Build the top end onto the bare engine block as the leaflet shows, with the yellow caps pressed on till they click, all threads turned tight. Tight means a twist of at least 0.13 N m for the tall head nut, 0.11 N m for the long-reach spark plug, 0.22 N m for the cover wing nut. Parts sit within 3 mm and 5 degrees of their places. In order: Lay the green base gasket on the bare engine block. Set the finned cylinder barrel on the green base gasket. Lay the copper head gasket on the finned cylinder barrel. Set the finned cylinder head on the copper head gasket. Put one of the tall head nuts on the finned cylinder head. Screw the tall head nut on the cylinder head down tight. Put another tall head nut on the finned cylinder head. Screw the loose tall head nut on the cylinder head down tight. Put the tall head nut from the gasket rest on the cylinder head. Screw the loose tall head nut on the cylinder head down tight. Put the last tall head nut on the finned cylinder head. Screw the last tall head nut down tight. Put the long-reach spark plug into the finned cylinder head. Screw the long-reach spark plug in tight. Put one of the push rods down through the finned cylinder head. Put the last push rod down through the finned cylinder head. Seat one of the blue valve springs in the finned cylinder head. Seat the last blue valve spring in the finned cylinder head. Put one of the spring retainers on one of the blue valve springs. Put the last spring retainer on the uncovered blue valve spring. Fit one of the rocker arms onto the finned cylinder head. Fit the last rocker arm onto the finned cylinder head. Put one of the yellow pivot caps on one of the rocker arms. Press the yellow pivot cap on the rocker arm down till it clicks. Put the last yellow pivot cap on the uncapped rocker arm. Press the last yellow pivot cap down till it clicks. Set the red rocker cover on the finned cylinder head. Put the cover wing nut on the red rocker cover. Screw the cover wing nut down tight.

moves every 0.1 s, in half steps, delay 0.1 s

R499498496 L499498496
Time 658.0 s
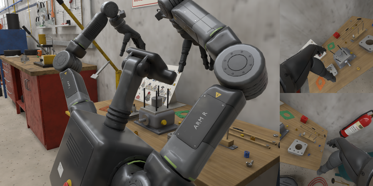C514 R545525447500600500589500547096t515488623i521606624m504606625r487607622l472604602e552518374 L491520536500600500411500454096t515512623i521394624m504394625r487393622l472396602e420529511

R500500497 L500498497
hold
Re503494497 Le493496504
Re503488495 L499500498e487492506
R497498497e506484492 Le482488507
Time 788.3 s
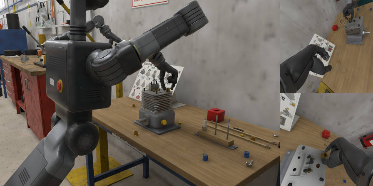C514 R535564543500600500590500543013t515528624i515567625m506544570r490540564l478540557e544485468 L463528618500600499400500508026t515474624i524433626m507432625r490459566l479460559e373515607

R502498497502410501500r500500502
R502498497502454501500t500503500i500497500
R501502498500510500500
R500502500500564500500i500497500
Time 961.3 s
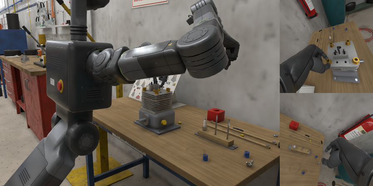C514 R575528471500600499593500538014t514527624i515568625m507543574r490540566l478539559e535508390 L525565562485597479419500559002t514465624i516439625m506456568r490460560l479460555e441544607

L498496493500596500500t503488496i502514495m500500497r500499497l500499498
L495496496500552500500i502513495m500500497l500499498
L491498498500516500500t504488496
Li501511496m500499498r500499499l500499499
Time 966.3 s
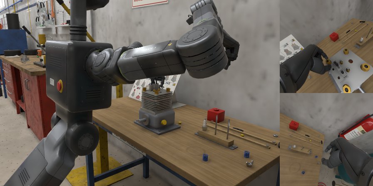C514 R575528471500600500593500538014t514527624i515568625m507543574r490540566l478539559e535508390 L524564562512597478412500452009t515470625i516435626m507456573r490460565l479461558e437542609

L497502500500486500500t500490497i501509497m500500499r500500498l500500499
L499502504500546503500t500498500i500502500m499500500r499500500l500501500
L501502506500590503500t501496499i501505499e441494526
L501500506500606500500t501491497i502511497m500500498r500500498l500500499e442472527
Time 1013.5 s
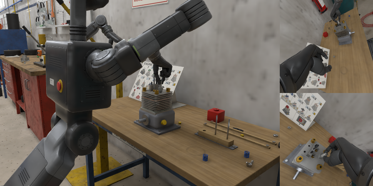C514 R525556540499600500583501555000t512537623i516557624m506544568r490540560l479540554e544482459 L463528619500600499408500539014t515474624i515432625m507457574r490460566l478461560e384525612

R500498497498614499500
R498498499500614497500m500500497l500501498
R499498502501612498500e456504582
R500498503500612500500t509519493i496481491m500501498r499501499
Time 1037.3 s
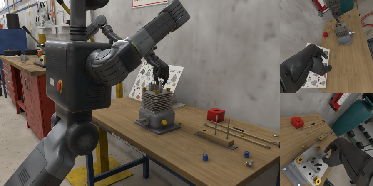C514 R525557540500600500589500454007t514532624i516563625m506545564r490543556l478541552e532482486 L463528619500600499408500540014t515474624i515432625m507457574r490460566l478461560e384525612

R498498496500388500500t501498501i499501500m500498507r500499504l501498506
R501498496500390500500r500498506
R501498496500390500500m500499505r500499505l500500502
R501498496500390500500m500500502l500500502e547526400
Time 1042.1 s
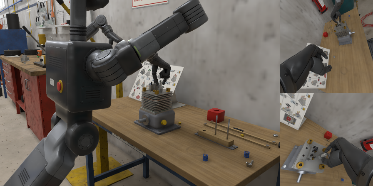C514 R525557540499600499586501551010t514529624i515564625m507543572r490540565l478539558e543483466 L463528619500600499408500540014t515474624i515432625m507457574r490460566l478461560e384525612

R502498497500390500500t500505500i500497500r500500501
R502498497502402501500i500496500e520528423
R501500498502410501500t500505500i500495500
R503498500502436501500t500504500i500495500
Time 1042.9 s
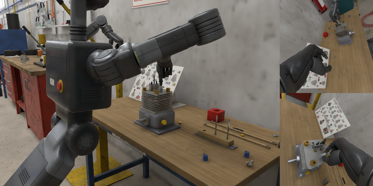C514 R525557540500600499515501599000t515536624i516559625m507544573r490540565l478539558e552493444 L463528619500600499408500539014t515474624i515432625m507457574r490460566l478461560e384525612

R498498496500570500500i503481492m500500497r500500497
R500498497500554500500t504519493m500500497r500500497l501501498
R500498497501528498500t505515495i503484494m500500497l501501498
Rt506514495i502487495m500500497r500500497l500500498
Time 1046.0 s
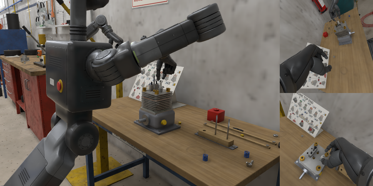C514 R525551540480597516565501576015t515526624i515568626m506544574r490540566l479539559e550490441 L463528619500600499408500540014t515474624i515432625m507457574r490460566l478461560e384525612

hold
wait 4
R500516497
R500532497503498500500
R500542497
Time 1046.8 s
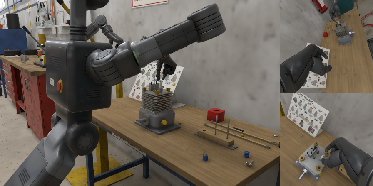C514 R525552540480597516565500576015t515526624i515568626m506544574r490540566l479539559e551491441 L463528619500600499408500540014t515474624i515432625m507457574r490460566l478461560e384524612

R501540498
R500536497
R500530497
R500516497
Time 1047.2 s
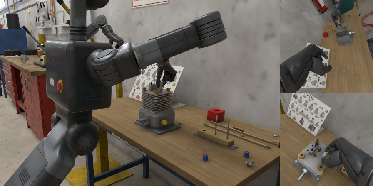C514 R525560540480597517564500577015t515526624i515568626m506544574r490540566l479539559e553496442 L463528619500600499408500540014t515474624i515432625m507457574r490460566l478461560e384525612

R500506497
hold
hold
Rt500506500i500494500
hold
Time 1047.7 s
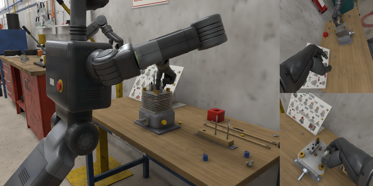C514 R525563540480597517564500577015t515526624i515568626m506544574r490540566l479539559e553497443 L463528619500600499408500539014t515474624i515432625m507457574r490460566l478461560e384524612

Rt500506500i500493500
Rt500505500i500497499
Rt501507498i501490497
Rt502520492i504477491m500500497r500500498l500500498
Rt504532485i507467484r500500497
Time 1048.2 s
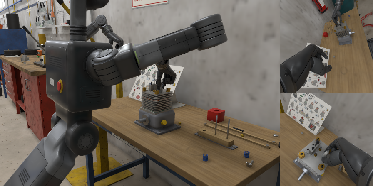C514 R525563540480597517564500577007t515532624i515562626m506544574r490540565l479539559e553497443 L463528619500600499408500540014t515474624i515432625m507457574r490460566l478461560e384524612

Rt504534484i507465482m500500497l501500497
Rt504534484i507465482m500500497r500500497
Rm500500497r500500497l501501498
Rm500500497l500500498
Rm500500497r500500497l500500498
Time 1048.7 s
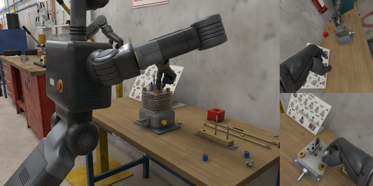C514 R525563540480597517564500576005t515533624i516562625m506544569r491540561l479540555e553497443 L463528619500600499408500540014t515474624i515432625m507457574r490460566l478461560e384524612

hold
Rm500500497r500501497l500501498
hold
Rm500500497l500501498
Rm500500497r499501499
hold
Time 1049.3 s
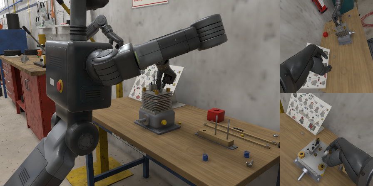C514 R525563540480597517564500576005t515533624i516562625m506544565r491541557l479540552e553497443 L463528619500600499408500540014t515474624i515432625m507457574r490460566l478461560e384524612

R500498497500508500500
R500500497500518500500m500501500r500501499l500501499
R498500496500522500500
R498500496500522500500e496486519
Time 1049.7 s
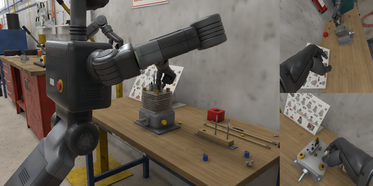C514 R525563540481597518569500573006t514533624i516561625m506545563r490542557l478541551e553497444 L463528619500600499408500539014t515474624i515432625m507457574r490460566l478461560e384524612

R500500497500522500500
R501500496500524500500
R499500494500524500500
R499500494500524500500t509533484r500501500
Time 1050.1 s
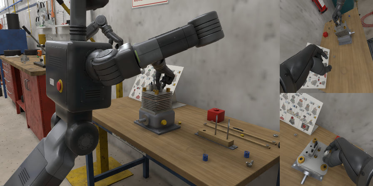C514 R525563540484597521579500561005t512533624i516562626m507545563r490542556l478542551e552495448 L463528619500600499408500539014t515474624i515432625m507457574r490460566l478461560e384525612

R501500496500524500500
R501500496500524500500
R499500494500524500500
R499500494500522500500t513533485
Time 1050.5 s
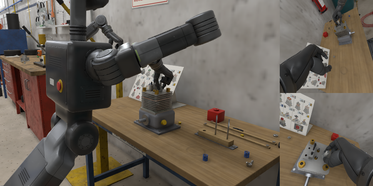C514 R525563540488596524589499545005t509534623i517561626m507545563r490543556l478542551e551494455 L463528619500600499408500539014t515474624i515432625m507457574r490460566l478461560e384525612

R501500496498514499500
hold
R502500494500502500500
Rt515533484
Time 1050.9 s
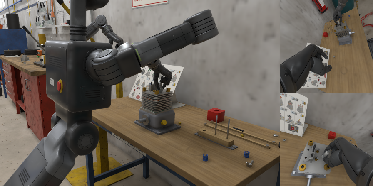C514 R525563540490597524592499538005t509534623i517561626m507545563r490543556l478542551e551493457 L463528619500600499408500540014t515474624i515432625m507457574r490460566l478461560e384525612

hold
hold
R501500496t508518494i502481493
Rt499500500i500499500
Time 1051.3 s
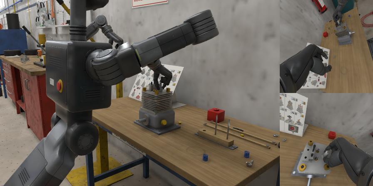C514 R525563540490596525592500538005t510533623i517562626m507545563r490543556l478542551e551493457 L463528619500600499408500540014t515474624i515432625m507457574r490460566l478461560e384525612

Rt500499500i500501500
Rt500499500i500501500
Rt500499500i499501500
Rt500498500i500502500
Rt503493500i499506499m500499504r500498503l500499503
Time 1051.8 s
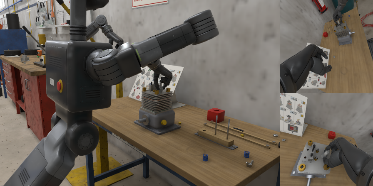C514 R525563540490596525593500538010t509531623i517565626m507545563r490543556l478542551e551493457 L463528619500600499408500540014t515474624i515432625m507457574r490460566l478461560e384525612

Rt504494501i498506499m500498507r500497504
Rt504496501i498503500m500498507r500498507l501498506
Rt503499501i499500500m500500506
Rm500500502r500500504l500500503
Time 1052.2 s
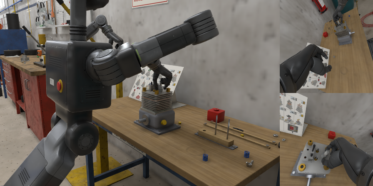C514 R525563540490596525593500538017t513525624i515570626m507543570r490540562l479540556e551493457 L463528619500600499408500540014t515474624i515432625m507457574r490460566l478461560e384525612

Rm500500502l500500502
Ri500499500m500500502r500500502l500500502
hold
Rm500500502
R500498497500494500500r500500501
R501496498500458500500
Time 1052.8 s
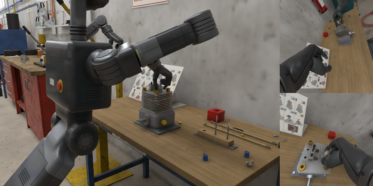C514 R525563540490596524593500538016t515525625i515569626m507543574r490540566l478539559e551493457 L463528619500600499408500539014t515474624i515432625m507457574r490460566l478461560e384525612

R503496500500424500500e514520421
R507496498500436500500
R502498497t501504500i500497500
Rt501506500i500495500
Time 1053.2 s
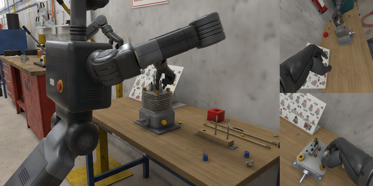C514 R525563540482597519572500569016t515525625i515569626m507543574r490540566l478539559e553496446 L463528618500600499408500540014t515474624i515432625m507457574r490460566l478461560e384525612

Rt500506500i500495500
Rt500505500i500494500
Rt500505500i501494500
Rt501507498i501493498
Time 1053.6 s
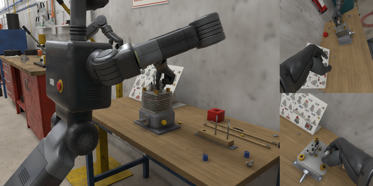C514 R525563540482597519572500570008t515531625i515564626m507543574r490540566l479539559e553496446 L463528619500600499408500539014t515474624i515432625m507457574r490460566l478461560e384525612

Rt502520492i503480492m500500498r500500497l500500498
Rt504532485i506469484m500500497
Rt504535483i507466482m500500497r500500497l501500497
Rm500500497r500500497
Rm500500497r500500497l501501498
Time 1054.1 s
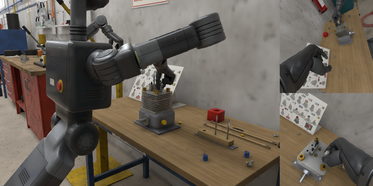C514 R525563540482597519572500569005t515533624i515562625m507543572r490540563l479539557e553496446 L463528619500600499408500540014t515474624i515432625m507457574r490460566l478461560e384525612

Rm500500497r500500497l500501498
Rm500500497r500500497l500500498
Rm500500497l500500498
Rm500500497r500501497l500501498
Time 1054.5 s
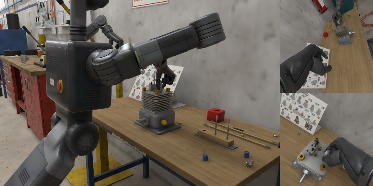C514 R525563540482597519572500569005t515533624i515562625m507544568r490540560l479540554e553496446 L463528619500600499408500540014t515474624i515432625m507457574r490460566l478461560e384525612

hold
Rm500500497l500501498
Rm500501498r499501499
hold
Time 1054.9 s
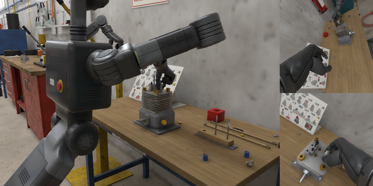C514 R525563540482597519572500569005t515533624i515562625m507544565r491541557l479541552e553496446 L463528619500600499408500540014t515474624i515432625m507457574r490460566l478461560e384525612

hold
R501496496m500501499r500501499
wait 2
R501496496500508500500
R501496496500518500500
R501496496500522500500
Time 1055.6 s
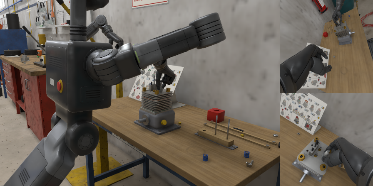C514 R525563540482597519573500568006t515533624i515562625m507545563r490542556l478541551e553496446 L463528619500600499408500539014t515474624i515432625m507457574r490460566l478461560e384525612

R499496494500524500500
R499496494500524500500
R501496496501524498500
R502496494501524498500
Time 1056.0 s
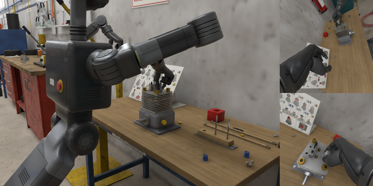C514 R525563540485597521583500556006t513533624i516562625m507545563r490542556l478541551e552495450 L463528619500600499408500539014t515474624i515432625m507457574r490460566l478461560e384525612

R500496493500526500500
R500496493500526500500
R502498494500524500500t510534484r500501500
R500496493500524500500
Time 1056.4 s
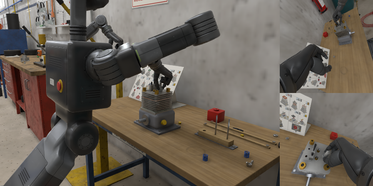C514 R525563540489596524591500542005t510534623i516562625m507545563r490542556l478541551e551494455 L463528619500600499408500539014t515474624i515432625m507457574r490460566l478461560e384525612

R502496491498524499500t513534484i506467483e488484529
R502498491500518497500
hold
hold
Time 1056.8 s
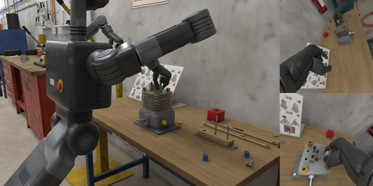C514 R525563540492596525596500529005t509534623i517562625m507545563r490543556l478541551e550492460 L463528619500600499408500540014t515474624i515432625m507457574r490460566l478461560e384524612

R503496492t515534484
hold
hold
R502498494500502500500t508518494i502482493
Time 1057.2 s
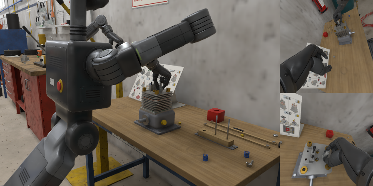C514 R525563540493596525596500529005t510533623i517562625m507545563r490543556l478541551e550492460 L463528619500600499408500540014t515474624i515432625m507457574r490460566l478461560e384525612

Rt499500500i500499500
Rt499499500i500501500
Rt500499500i500501500
Rt500499499i500501499
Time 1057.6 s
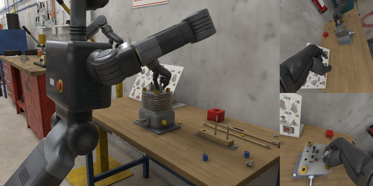C514 R525563540493596525596500528008t510531624i517564626m507545563r490543556l478541551e550492460 L463528619500600499408500540014t515474624i515432625m507457574r490460566l478461560e384524612

R501498496t500498500i500502500
Rt502493500i499506500m500499504r500498503l500500502
Rt504494501i499506500m500498507r500499503l500499503
Rt504496501i499503500m499498507r500498506l501498506
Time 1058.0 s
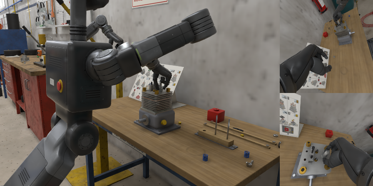C514 R525563540493597525596500528012t510529624i516567626m507545563r490543557l478541551e550492460 L463528619500600499408500540014t515474624i515432625m507457574r490460566l478461560e384525612

Ri499499500m499500506r500500504
Rt502500500m499500505r500499503l500500503
Rm500500502r500500502l500500502
Rm500500502r500500502l500500502
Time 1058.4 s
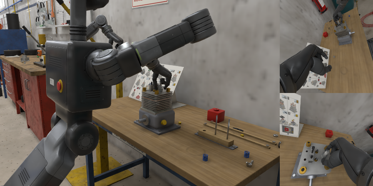C514 R525563540493597525596500528017t514524625i515569626m506543572r490541562l479540557e550492460 L463528619500600499408500540014t515474624i515432625m507457574r490460566l478461560e384525612

Rr500500502
Rr500500502
R500494497
R500474497r500499501
R500452497l500499501
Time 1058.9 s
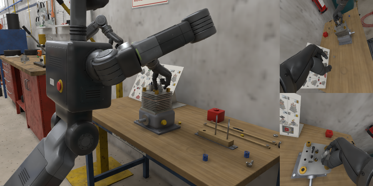C514 R525562540493597525596500528016t515525624i515569626m506543574r490541565l478540559e550492460 L463528619500600499408500539014t515474624i515432625m507457574r490460566l478461560e384525612

R498438499
R502436494498498499500t500503500i500496500
R522436481492490497500i500496499
R545440466486482495500t501515497i502485496m500500499r500500498l501501498
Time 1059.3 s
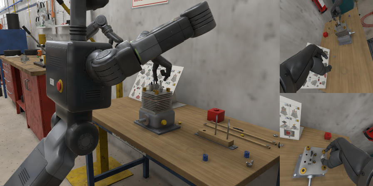C514 R525550539493597524596500529014t515526624i515567626m506543574r490540566l478539560e548487457 L463528619500600499408500540014t515474624i515432625m507457574r490460566l478461560e384525612

R569456452482474491500t500503500i500498500m500500501r500500501l501500500
R579478444480470487500t501510498i501491498m500500499r500500499l500500499e505508414
R583504439478466486500t500495502i499506502m500500501r500500501l500500501
R580520440478466483500t500496501i499504501
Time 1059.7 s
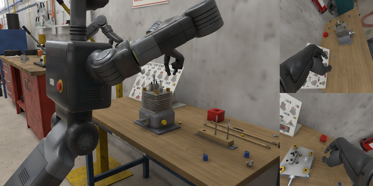C514 R542544528498600509587498549001t516535623i516558624m506543573r490540565l479539559e549488437 L463528619500600499408500540014t515474624i515432625m507457574r490460566l478461560e384525612

R576536442479466482500
R574546445480466480500
R572552444481466478500
R572554444481468478500e498540439
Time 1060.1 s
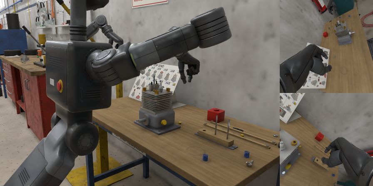C514 R556551517508600496575496566009t515530624i515563625m506543574r490540566l479539560e550494427 L463528619500600499408500539014t515474624i515432625m507457574r490460566l478461560e384525612

R569554444484468478500e493538442
R570554447487468478500e491540446
R568556446488468476500
R567556448490470477500
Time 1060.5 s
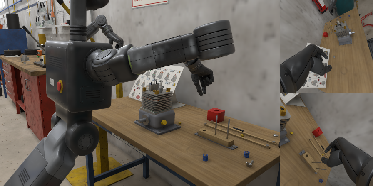C514 R571563506525596489557494582009t515530624i515563625m506543574r490540566l479539560e549503415 L463528619500600499408500539014t515474624i515432625m507457574r490460566l478461560e384525612

R560558450491474478500
R548554459493478482500
R528550476496486489500
R512540491
